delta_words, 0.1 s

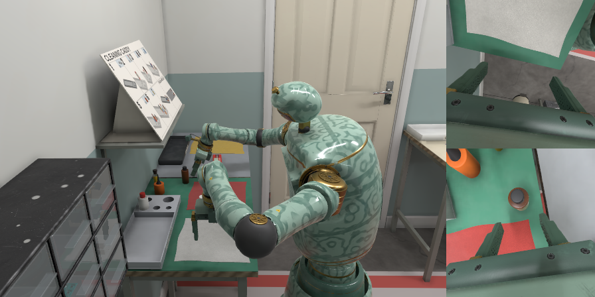R -154 718 1462, -41 91 3, 3 -1 100, 64. L -40 663 886, 0 100 1, 100 0 -3, 110. Base. Camera 788, -1 39 92, 100 3 0

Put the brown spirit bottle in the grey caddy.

R left 1 down 1 away 5 tipaway 0 L right 0 B500500500
